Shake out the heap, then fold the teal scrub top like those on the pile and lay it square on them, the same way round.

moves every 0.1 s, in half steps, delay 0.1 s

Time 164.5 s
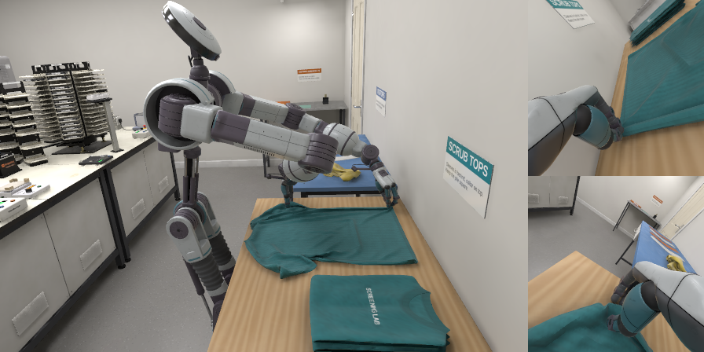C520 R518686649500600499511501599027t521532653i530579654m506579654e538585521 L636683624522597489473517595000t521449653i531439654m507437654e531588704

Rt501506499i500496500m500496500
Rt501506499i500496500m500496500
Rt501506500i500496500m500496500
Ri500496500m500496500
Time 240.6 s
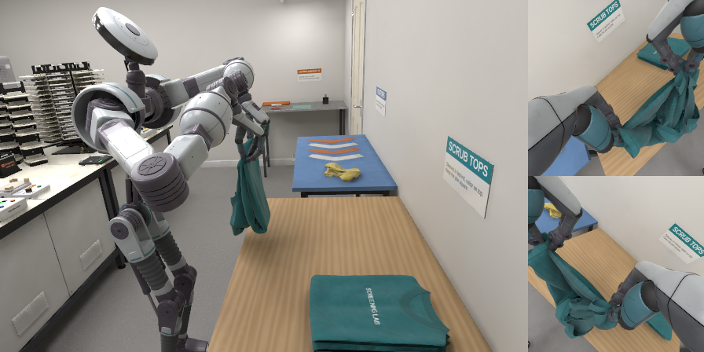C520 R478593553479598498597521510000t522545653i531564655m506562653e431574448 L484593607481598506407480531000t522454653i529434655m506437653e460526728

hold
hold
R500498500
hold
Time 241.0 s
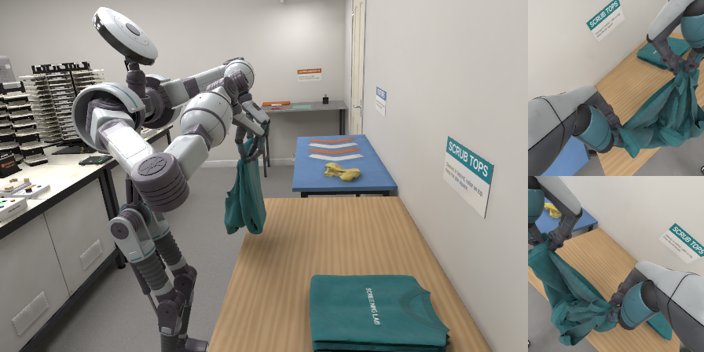C520 R478593553479598498597521510000t522545653i531564655m506562653e431574448 L484593607480598506407479531000t522454653i529434655m506437653e460526728

hold
hold
hold
hold
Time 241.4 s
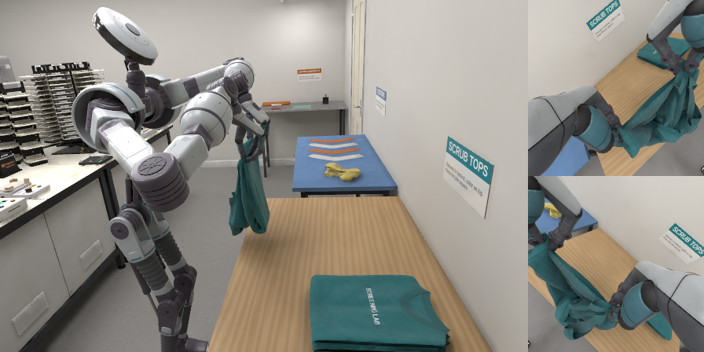C520 R478593553479598498597521510000t522545653i531564655m506562653e431574448 L484593607480598506407479531000t522454653i529434655m506437653e460526728

hold
hold
hold
hold
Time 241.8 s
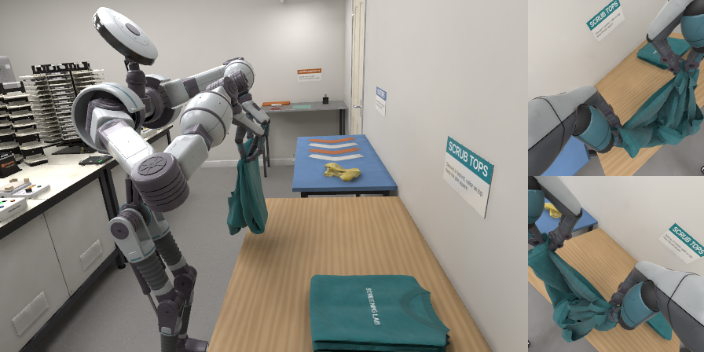C520 R478593553479598498597521510000t522545653i531564655m506562653e431574448 L484593607480598506407479531000t522454653i529434655m506437653e460526728

hold
hold
hold
hold
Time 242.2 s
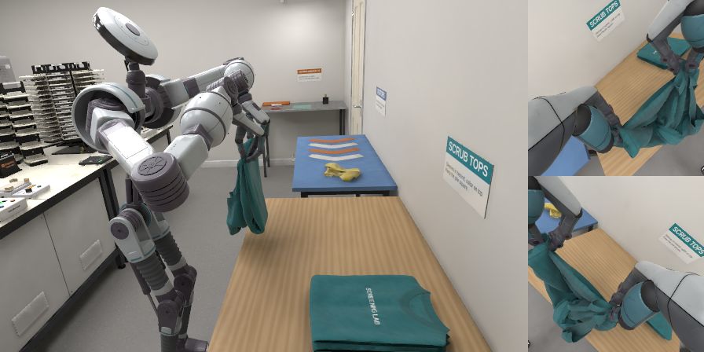C520 R478593553479598498597521510000t522545653i531564655m506562653e431574448 L484593607480598506407479531000t522454653i529434655m506437653e460526728

hold
hold
hold
hold
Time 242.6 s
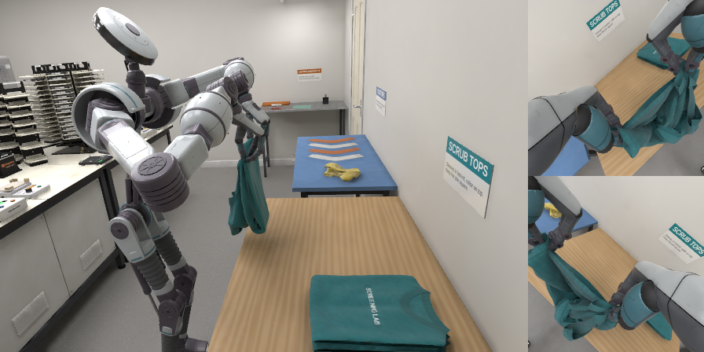C520 R478593553479598498597521510000t522545653i531564655m506562653e431574448 L484593607480598506407479531000t522454653i529434655m506437653e460526728

hold
hold
hold
hold
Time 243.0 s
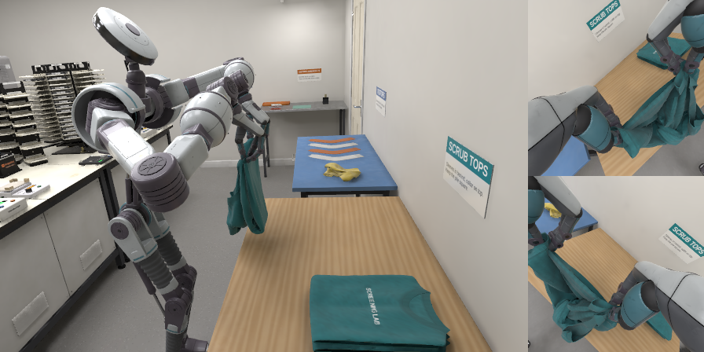C520 R478593553479598498597521510000t522545653i531564655m506562653e431574448 L484593607480598506407479531000t522454653i529434655m506437653e460526728

hold
B506500500
B520500500
B536500500
B547500500
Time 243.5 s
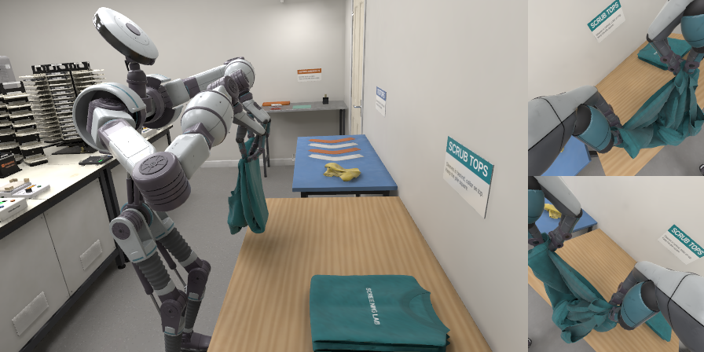C520 R480592553480598498597520510000t522545653i531564655m506562653e433574448 L486592607481598506407480531000t522454653i529434655m506437653e463526727

L520508497 B547500501
B537500501
B518500500
hold
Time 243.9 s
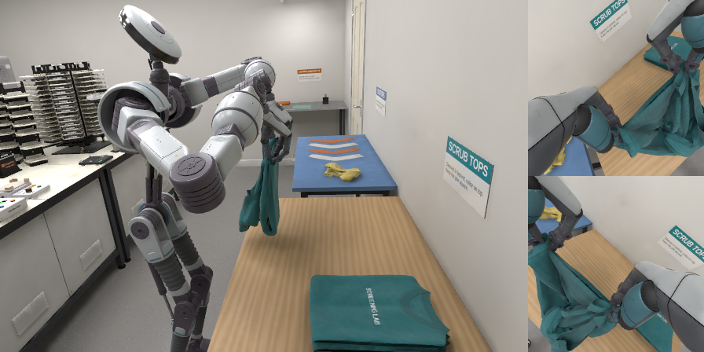C520 R503594551478597498597522510000t522545653i531564655m506562653e451574446 L509594604479598506407478530000t522454653i529434655m506437653e481526725

hold
hold
hold
hold
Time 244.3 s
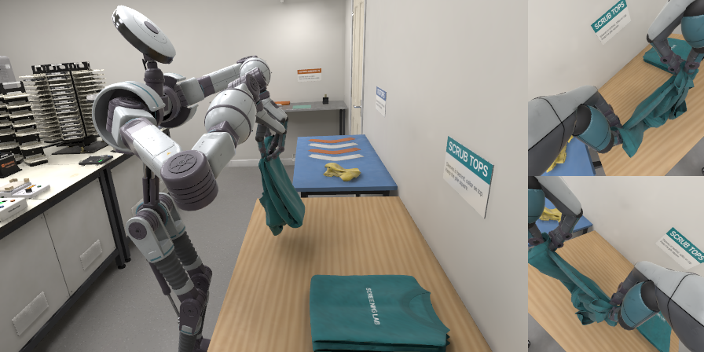C520 R497592551480598498597520510000t522545653i531564655m506562653e452574446 L503592605481598506407480531000t522454653i529434655m506437653e481526725

hold
hold
hold
hold
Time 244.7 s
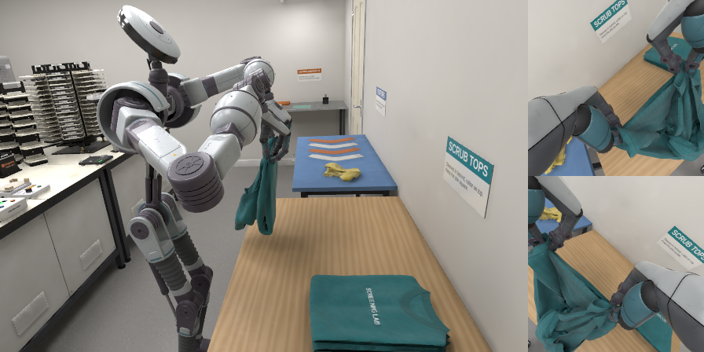C520 R500593551479598498597521510000t522545653i531564655m506562653e452574446 L506593604480598506407479531000t522454653i529434655m506437653e482526725

hold
hold
R508512499 L508512499
R506524498 L506524500
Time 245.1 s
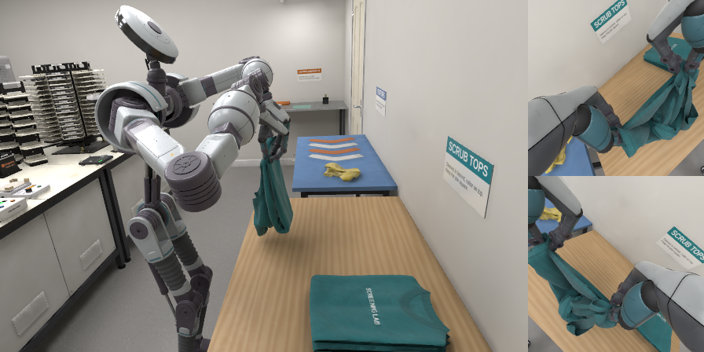C520 R499593551479598498597521510000t522545653i531564655m506562653e452574446 L505593605480598506407479531000t522454653i529434655m506437653e481526725

R504542498 L504542500
R506554498 L506554500
R510560499 L510560499
R514562499 L514560499e508526497
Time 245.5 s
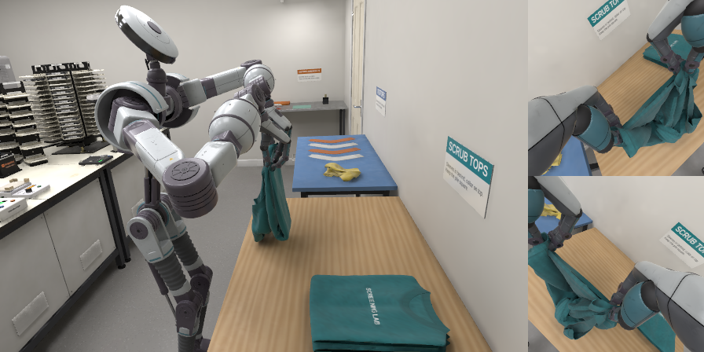C520 R501602551479598498597521510000t522545653i531564655m506562653e450578445 L506602605480598506407479531000t522454653i529434655m506437653e483530725

R522556497 L522556497e510522493
R530548496 L532548496500500500500e510520493
R540542495 L540544495e513520487
R549536493500500500500 L549536493500500502500
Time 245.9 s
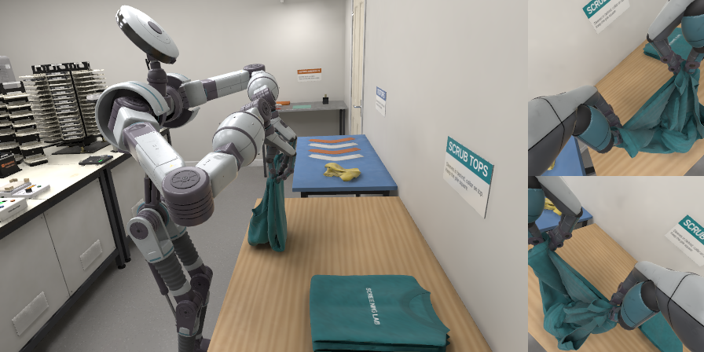C520 R506613550478598498597522510000t522545653i531564655m506562653e447583445 L512613604480598507407478530000t522454653i529434655m506437653e485535723

R553538493500500502500 L551538493
R553536493500500502500 L555536493502500502500
R555532493500500502500 L555532493
R555528493 L557528494500500500500
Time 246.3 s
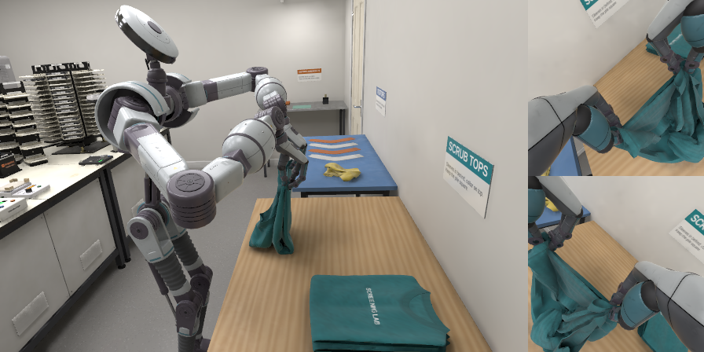C520 R516620549477597498597523510000t522545653i531564655m506562653e449586448 L522620603478597508408476530000t522454653i529434655m506437653e488539720

R557528494500500502500 L555528493500500502500e515510483
R557528492e519504513 L557528494e517508479
R557528494 L557526494500500502500e518508477
R557528494500500500500 L557528494
